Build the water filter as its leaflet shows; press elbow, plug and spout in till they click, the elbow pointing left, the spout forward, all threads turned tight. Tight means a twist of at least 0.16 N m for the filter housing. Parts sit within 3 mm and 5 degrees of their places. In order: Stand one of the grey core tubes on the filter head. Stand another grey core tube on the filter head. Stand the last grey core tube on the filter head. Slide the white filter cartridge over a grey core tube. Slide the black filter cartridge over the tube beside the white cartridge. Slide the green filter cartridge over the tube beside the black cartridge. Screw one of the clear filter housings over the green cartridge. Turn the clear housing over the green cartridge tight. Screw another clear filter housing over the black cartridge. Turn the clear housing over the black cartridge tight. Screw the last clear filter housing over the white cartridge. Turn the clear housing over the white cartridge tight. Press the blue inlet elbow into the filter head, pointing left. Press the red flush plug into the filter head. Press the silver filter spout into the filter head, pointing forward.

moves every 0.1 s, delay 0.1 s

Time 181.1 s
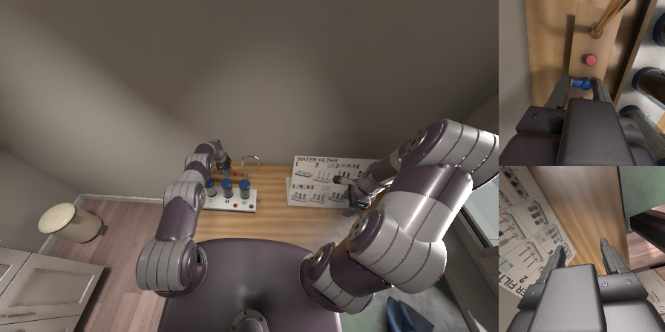C554 R597667321500600500472500404068e575550292 L468720398521598498491500400048e455625341

L499499499500500500460
L499499499500500500490
L500499499500499500490
L500499499500500500490
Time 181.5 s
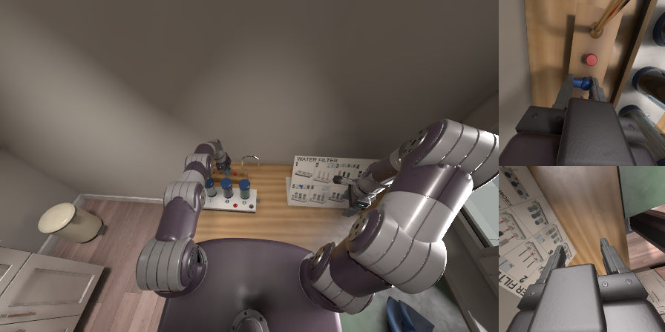C554 R597667321500600500472500404068e575550292 L468720398521598498491500400032e455626341

hold
hold
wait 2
L499485498501499500500
L498472498501497500500
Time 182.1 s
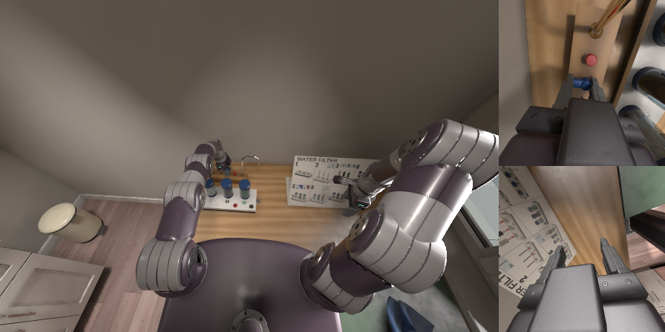C554 R597667321500600500472500404068e575550292 L468720398521598498491500400032e455626341

L494465496500487500500
L489467493499476500500
L483468491499469499500
L479470489499468499500
